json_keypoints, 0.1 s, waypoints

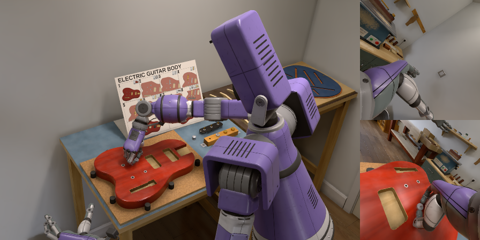R 564 -80 53, 0 1 -100, -6 100 1, 11, tips 17 29 106, 17 65 108, 6 43 73, -10 41 65. L 431 432 309, 72 -69 0, -69 -71 12, 96, tips 15 12 123, 21 -106 124, 4 -106 125, -13 -107 122. Base. Camera -164 978 1181, 37 -73 -58, -88 -48 5
{"right": {"points": [563.5, -80.8, 172.6, 565.1, -95.2, 52.5, 563.1, -64.6, 52.7], "thumb": [17.4, 28.5, 106.4], "index": [17.4, 64.8, 108.1], "middle": [6.3, 43.4, 72.8], "ring": [-9.8, 40.8, 64.5]}, "left": {"points": [344.7, 515.5, 308.1, 390.9, 390.7, 315.8, 471.0, 473.5, 301.4], "thumb": [15.0, 12.0, 123.1], "index": [21.1, -105.6, 124.2], "middle": [4.0, -106.2, 125.3], "ring": [-12.5, -106.9, 121.5]}, "base": [0.0, 0.0, 0.000]}

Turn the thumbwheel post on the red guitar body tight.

{"right": {"points": [563.7, -80.7, 172.7, 565.8, -95.2, 52.6, 562.2, -64.7, 52.7], "thumb": [17.5, 28.5, 106.4], "index": [17.4, 65.8, 107.1], "middle": [6.3, 43.6, 72.6], "ring": [-9.8, 41.0, 63.9]}, "left": {"points": [345.0, 517.0, 308.2, 389.3, 391.5, 315.2, 470.6, 473.1, 301.7]}, "base": [0.4, 0.5, 0.000]}
